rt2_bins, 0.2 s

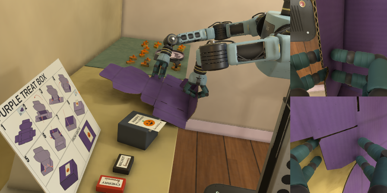R 573 -164 892, 17 57 -80, -1 82 58, 63, tips 19 -40 131, 19 40 132, -19 40 131, -19 -40 131. L 377 -4 871, 11 0 -99, 99 0 11, 0, tips 19 -3 104, 19 -18 108, -19 -17 108, -19 -3 102. Base. Camera 409 1276 1406, 14 -91 -40, -98 -19 8

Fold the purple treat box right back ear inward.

0 128 138 139 126 129 128 110 128 128 128 128 128 128 128 128 128 128 128 128 128 129 129 128 133 128 255 128 128 128 128 128 128 128 128 128 128 128 128 128 128 128
